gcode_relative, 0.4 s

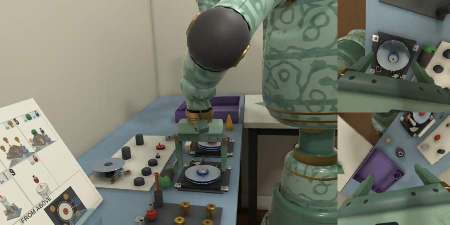R 434 -88 295, -1 2 -100, 15 99 2, 110. L 195 332 44, 0 0 -100, 90 43 0, 103. Base. Camera -215 918 380, 64 -73 -25, -76 -64 -7

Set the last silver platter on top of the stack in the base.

T2 G91 G1 X61.7 Y31.7 Z17.3
